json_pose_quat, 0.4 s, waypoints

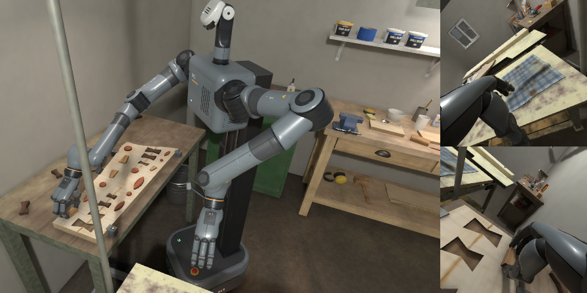R 671 37 887, 1 2 -100, 77 64 3, 33, tips 16 20 123, 26 73 125, 6 68 124, -14 43 56. L 322 456 984, 1 0 -100, -60 -80 0, 96, tips 17 13 122, 29 -106 123, 6 -107 125, -18 -107 121. Base. Camera 610 933 1725, -46 -71 -54, -87 48 11
{"right": {"position": [0.671, 0.037, 0.887], "rotation": [0.001, 0.422, 0.906, 0.014], "gripper": 0.033, "thumb": [0.016, 0.020, 0.123], "index": [0.026, 0.073, 0.125], "middle": [0.006, 0.068, 0.124], "ring": [-0.014, 0.043, 0.056]}, "left": {"position": [0.322, 0.456, 0.984], "rotation": [0.001, -0.949, 0.314, -0.003], "gripper": 0.096, "thumb": [0.017, 0.013, 0.122], "index": [0.029, -0.106, 0.123], "middle": [0.006, -0.107, 0.125], "ring": [-0.018, -0.107, 0.121]}, "base": [0.000, 0.000, 0.000]}

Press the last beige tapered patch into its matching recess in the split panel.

{"right": {"position": [0.671, 0.037, 0.886], "gripper": 0.018, "thumb": [0.019, 0.032, 0.121], "index": [0.025, 0.062, 0.123], "middle": [0.006, 0.067, 0.124], "ring": [-0.013, 0.043, 0.056]}}
